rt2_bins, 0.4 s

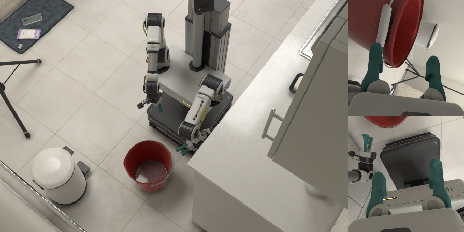R 302 -17 635, 0 0 -100, 0 -100 0, 72. L 326 169 318, 81 -45 -38, 29 -26 92, 72. Camera 1064 752 2564, -36 -30 -89, -61 80 -2

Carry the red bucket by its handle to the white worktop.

0 128 128 128 128 128 128 0 138 122 96 128 128 128 0
